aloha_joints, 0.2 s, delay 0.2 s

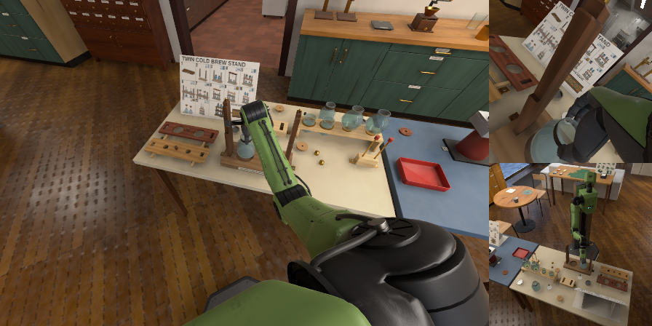R joints 32 13 88 -85 18, 632 -281 131, -1 0 -100, 93 -37 0, 40, tips 15 18 124, 24 73 125, 6 73 125, -10 42 56. Torso joints 667. Base. Head -25 52. Camera 118 -32 685, 56 -26 -79, -42 -91 0
[0.551, 0.228, 1.529, -1.476, 0.319, 0.41, 0.015, 0.018, 0.124, 0.024, 0.073, 0.125, 0.006, 0.073, 0.125, -0.010, 0.042, 0.056, 0.667, 0.000, 0.000, 0.000, -0.437, 0.909]

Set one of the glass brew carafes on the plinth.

[0.535, 0.213, 1.532, -1.454, 0.305, 0.26, 0.017, 0.039, 0.120, 0.022, 0.063, 0.123, 0.006, 0.062, 0.122, -0.010, 0.042, 0.056, 0.667, 0.000, 0.000, 0.000, -0.437, 0.909]
